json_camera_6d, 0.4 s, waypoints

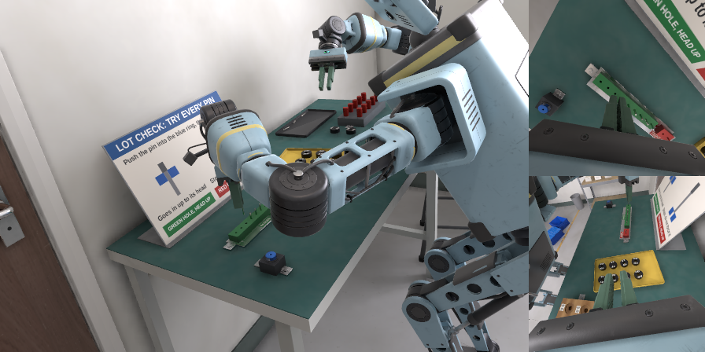R 185 -275 1335, -14 93 -35, -94 -1 35, 13. L -61 61 1028, 16 89 43, 7 -44 89, 3. Base. Camera 575, -16 -89 -44
{"right": {"position": [0.185, -0.275, 1.335], "rotation": [-0.318, -0.378, -0.870, -0.937, -0.014, 0.348], "gripper": 0.013}, "left": {"position": [-0.061, 0.061, 1.028], "rotation": [-0.984, 0.117, 0.132, 0.067, -0.444, 0.893], "gripper": 0.003}, "base": [0.000, 0.000, 0.000]}

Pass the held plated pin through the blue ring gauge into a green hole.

{"right": {"position": [0.186, -0.275, 1.334], "rotation": [-0.318, -0.371, -0.872, -0.937, -0.014, 0.348], "gripper": 0.013}, "left": {"position": [-0.060, 0.069, 1.030], "rotation": [-0.985, 0.113, 0.133, 0.069, -0.449, 0.891], "gripper": 0.000}, "base": [-0.001, 0.000, 0.000]}
